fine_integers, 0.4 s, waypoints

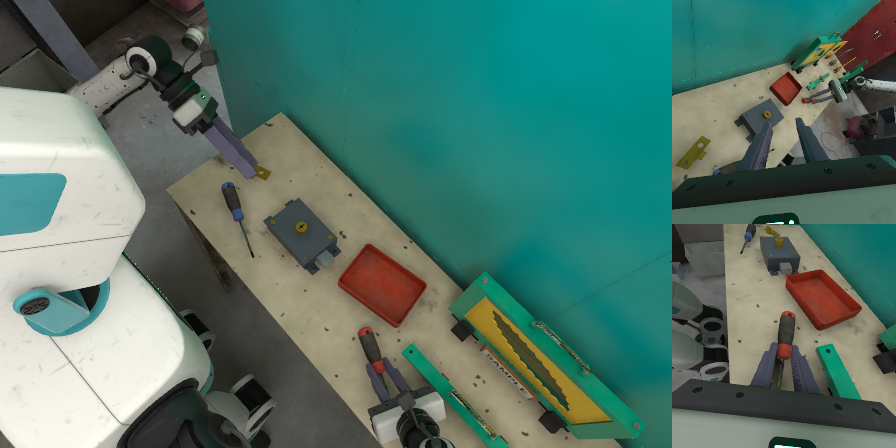R 356 -324 18, 31 64 -71, 90 -43 0, 25. L 422 111 227, 11 -76 -64, -50 -60 63, 44. Base. Camera 158 -332 1049, 33 26 -91, 69 -72 4
35589,-32432,1781,-21822,-13688,-9031,2526,42245,11147,22660,22300,-5383,3997,4397,0,0,0

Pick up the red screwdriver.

36574,-28859,8734,-20443,-13379,-9713,0,42213,-1823,22444,21640,-3082,-10,4397,-1,-2,-2
